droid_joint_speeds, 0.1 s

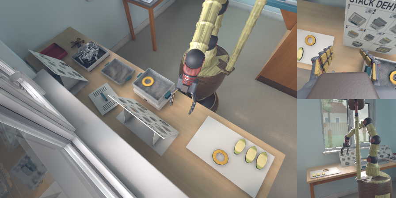R joints -26 -13 28 103 -3 38 4, 528 233 993, 37 15 -92, 40 -92 2, 95. Torso joints 55. Base. Camera 851 485 1780, -25 -45 -86, -76 64 -11

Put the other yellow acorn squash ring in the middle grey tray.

[-0.45, 0.32, 0.04, -0.26, -0.17, -0.10, 0.38, 0.28, 0.000, 0.000, 0.000, 0.00]
